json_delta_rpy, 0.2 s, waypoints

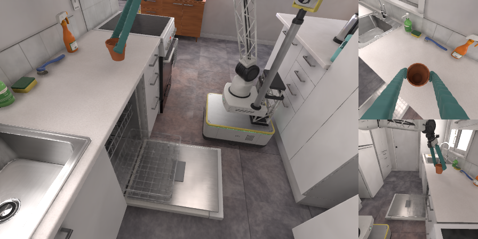R 951 503 1049, 44 25 -86, 51 -86 1, 107. Camera 501 1443 1472, 5 -71 -71, -99 -14 7

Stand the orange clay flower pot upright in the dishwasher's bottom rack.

{"arm": {"position": {"x": -45.4, "y": 36.3, "z": 0.7}, "rotation": {"roll": 0.3, "pitch": 0.6, "yaw": 3.0}, "grip": 0.49}}
